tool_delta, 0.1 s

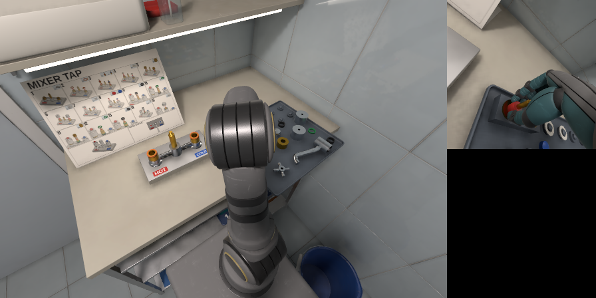R 22 545 559, 0 100 0, -26 0 96, 13, tips 12 25 105, 20 50 106, 5 51 106. Base. Head -34 50. Camera 592, 0 76 64, 100 0 0

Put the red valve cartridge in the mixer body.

R500500500500500500487t501503499i500497498m500496500 B500500500 E499500
